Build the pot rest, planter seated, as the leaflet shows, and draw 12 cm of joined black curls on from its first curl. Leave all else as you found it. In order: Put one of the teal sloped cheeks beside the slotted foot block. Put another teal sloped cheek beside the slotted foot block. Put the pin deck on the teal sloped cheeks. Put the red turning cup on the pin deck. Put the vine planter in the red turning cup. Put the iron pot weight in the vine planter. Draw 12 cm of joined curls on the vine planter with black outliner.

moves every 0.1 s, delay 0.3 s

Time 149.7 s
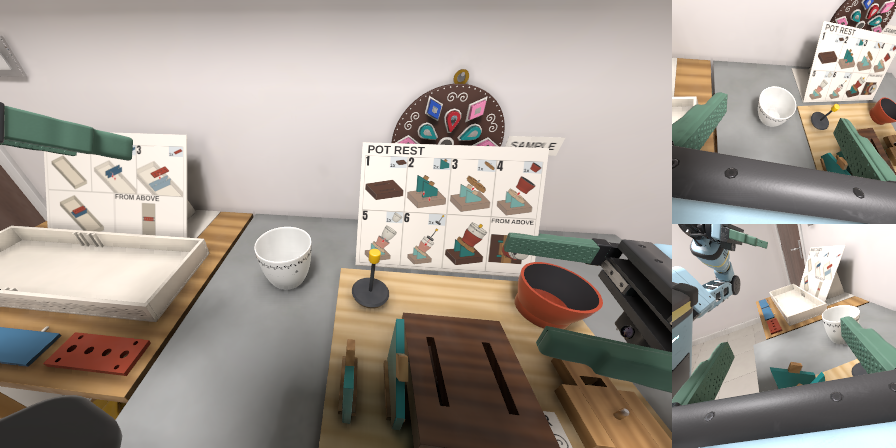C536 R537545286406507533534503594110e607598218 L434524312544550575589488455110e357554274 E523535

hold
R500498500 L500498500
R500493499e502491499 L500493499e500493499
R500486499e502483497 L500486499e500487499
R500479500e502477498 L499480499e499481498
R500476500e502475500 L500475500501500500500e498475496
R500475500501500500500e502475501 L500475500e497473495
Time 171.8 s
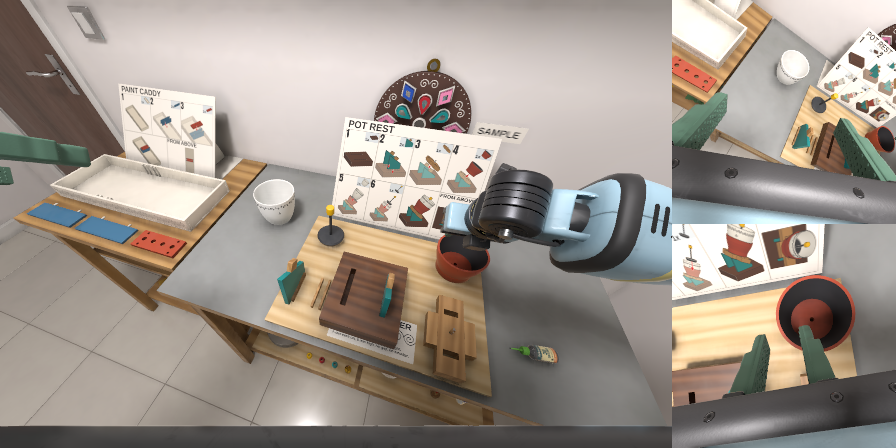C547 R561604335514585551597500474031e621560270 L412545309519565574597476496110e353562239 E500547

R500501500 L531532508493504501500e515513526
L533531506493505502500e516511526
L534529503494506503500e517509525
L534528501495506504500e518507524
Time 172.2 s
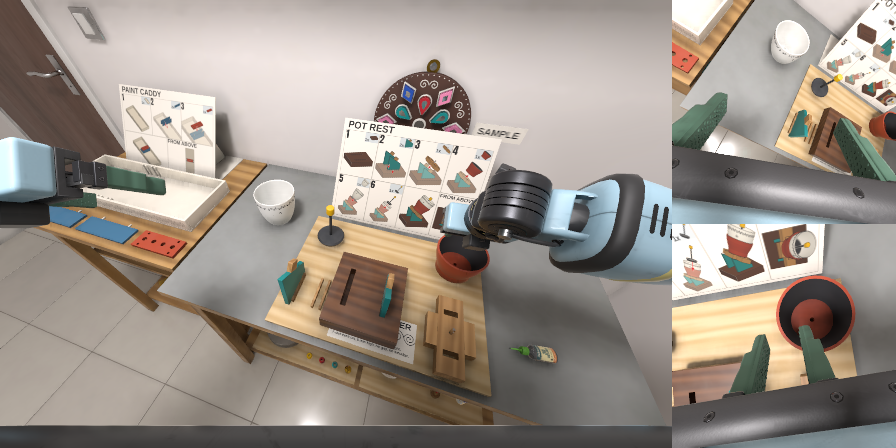C547 R561604335514585551596500474031e621560270 L424560314522573565597476494110e358569250 E500547

L533527499495505505500e518505524
L532524497496505505500e518503523
L530523496497506505500e518502520
L528521495497506506500e518502520
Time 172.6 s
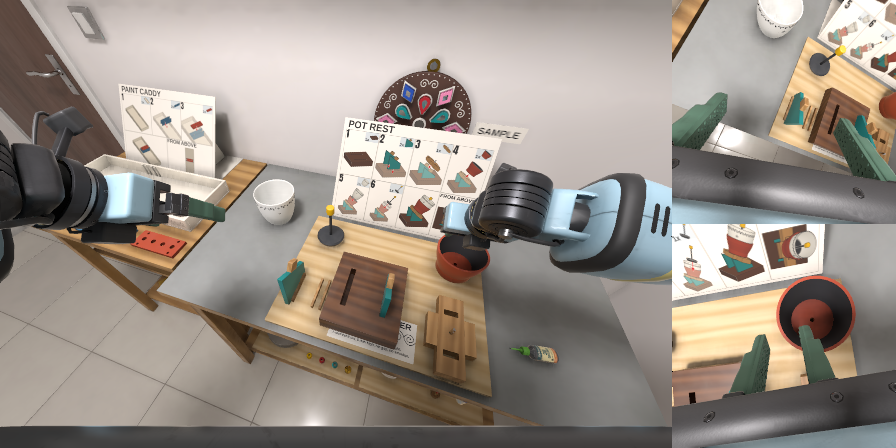C547 R561604335514585551597500474031e621560270 L439573315523580556597481489110e366573261 E500547

L525518494498506506500e517500518
L523517493499505506500e516499516
L519515493500504505500e514499514
L516513494500504505500e512499512
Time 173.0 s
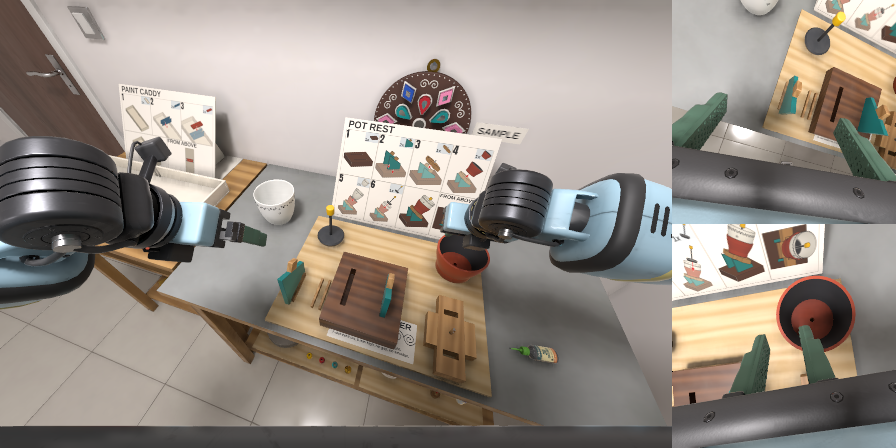C547 R561604335514585551596500474031e621560270 L452583314520584550597489481110e374574271 E500547

L513511495499504504500e511499510
L511508496500503503500e509498508
L508507496500502503500e507499506
L505504498500502502500e504498503
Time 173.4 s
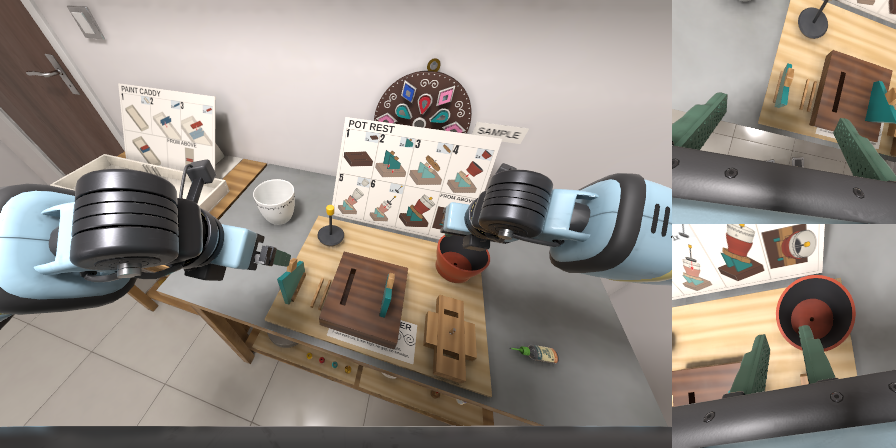C547 R561604335514585551597500474031e621560270 L460589311516586549597497475110e381573277 E500547

L503502499
hold
hold
L500511501500500500460
